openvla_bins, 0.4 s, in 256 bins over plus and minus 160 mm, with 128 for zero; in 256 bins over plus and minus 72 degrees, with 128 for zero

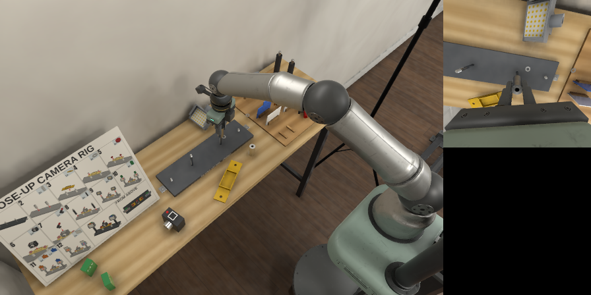R -3 -67 1214, -1 58 82, 54 -69 49, 19. Base. Camera 1060, 1 -58 -82

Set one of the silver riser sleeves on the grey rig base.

128 130 130 128 128 128 23 128 128 128
